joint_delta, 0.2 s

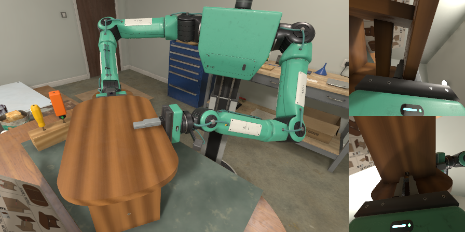R joints 79 71 -113 106 71 32 6, 629 -302 441, 75 67 1, -67 75 2, 13. L joints 42 8 -53 86 14 -17 -67, 710 -154 471, 67 -74 0, 0 0 100, 18. Torso joints 812. Base. Camera 1054 76 772, -80 -29 -53, -38 92 6

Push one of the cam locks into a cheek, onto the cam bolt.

R505494492499515495483496 L488496504489492531498482 B500500500
